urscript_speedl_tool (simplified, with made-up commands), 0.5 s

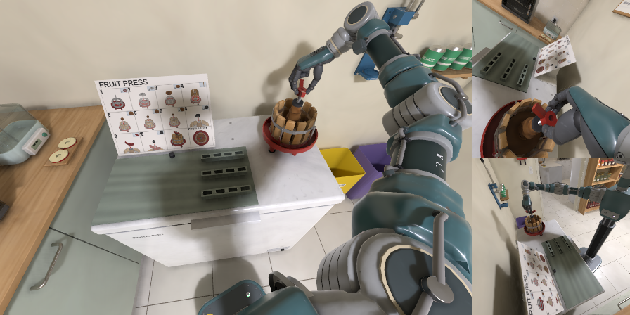R 230 337 583, -2 100 -3, -98 -2 18, 21, tips 14 27 124, 23 63 125, 6 64 125, -10 43 56, -22 42 51. Base. Camera 597, 0 77 63, 100 0 0

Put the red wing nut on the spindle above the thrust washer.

speedl(in_tool([-0.001, -0.001, 0.028, 0.00, 0.00, 0.13]), a=5)
rq_move(238)
set_thumb([0.000, 0.000, 0.000])
set_index([0.000, 0.000, 0.000])
set_middle([0.000, 0.000, 0.000])
set_ring([0.000, 0.000, 0.000])
set_little([0.000, 0.000, 0.000])
set_base([0.000, 0.000, 0.000])
